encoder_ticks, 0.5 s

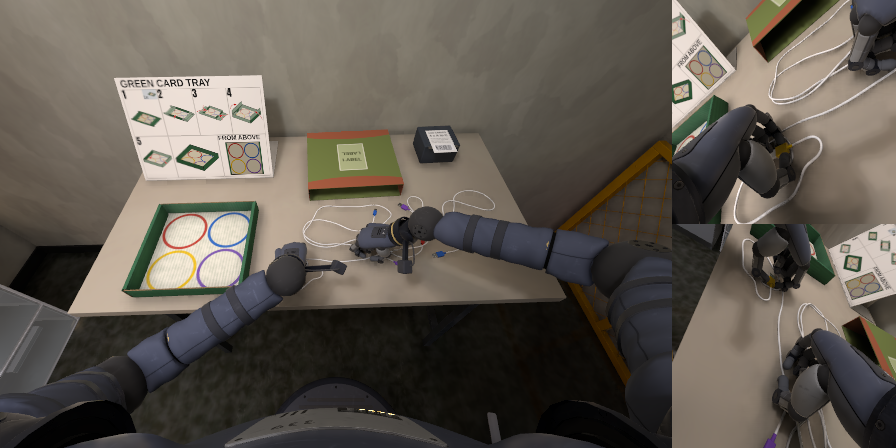R joints 55 39 -90 90 76 -33 -23, 486 -87 796, 0 0 -100, 35 94 0, 2, tips 18 34 106, 18 59 108, 6 43 74, -10 40 67, -21 39 60. L joints 15 24 -53 108 -6 -80 64, 450 90 797, 0 0 -100, -99 -12 0, 4, tips 17 -33 106, 18 -60 108, 7 -44 66, -10 -42 58, -21 -41 53. Torso joints 762. Base. Head 0 54. Camera 122 0 1464, 58 0 -81, 0 -100 0
2677,2496,1025,3077,2913,1667,1789,2,18,34,106,18,59,108,6,43,74,-10,40,67,-21,39,60,2224,2320,1442,3280,1977,1137,2771,4,17,-33,106,18,-60,108,7,-44,66,-10,-42,58,-21,-41,53,762,0,0,2048,2048,2666

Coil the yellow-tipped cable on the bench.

2676,2494,1024,3075,2910,1667,1792,3,18,34,106,17,61,109,6,44,74,-10,40,66,-21,39,60,2225,2319,1440,3277,1977,1139,2770,13,17,-26,107,17,-67,108,6,-43,74,-10,-41,64,-21,-40,58,762,0,0,2048,2048,2666
